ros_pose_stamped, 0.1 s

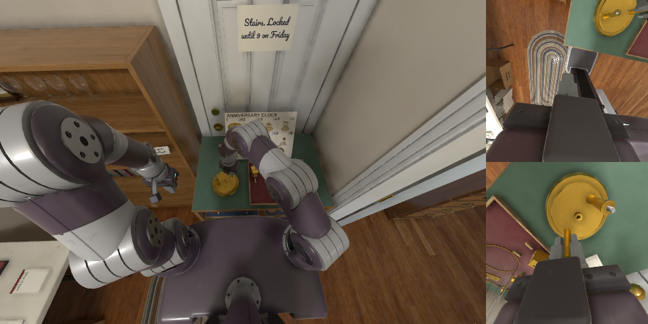R 449 38 109, 0 0 -100, 38 93 1, 17. L 275 243 324, 1 0 -100, 1 -100 0, 0. Base. Camera 18 -26 901, 54 -1 -84, -3 -100 -1
right_pose: {position: {x: 0.4486, y: 0.0381, z: 0.1087}, orientation: {x: 0.193, y: 0.981, z: 0.002, w: 0.001}}
right_gripper: {position: 0.0167}
left_pose: {position: {x: 0.2747, y: 0.2434, z: 0.3238}, orientation: {x: -1.000, y: -0.004, z: -0.006, w: 0.000}}
left_gripper: {position: 0.0000}
base: {forward: 0.0000, left: 0.0000, turn_left: 0.000}

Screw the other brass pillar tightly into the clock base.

right_pose: {position: {x: 0.4502, y: 0.0365, z: 0.1038}, orientation: {x: 0.193, y: 0.981, z: 0.003, w: 0.001}}
right_gripper: {position: 0.0078}
left_pose: {position: {x: 0.2745, y: 0.2436, z: 0.3237}, orientation: {x: -1.000, y: -0.004, z: -0.006, w: 0.000}}
base: {forward: 0.0001, left: 0.0000, turn_left: 0.000}
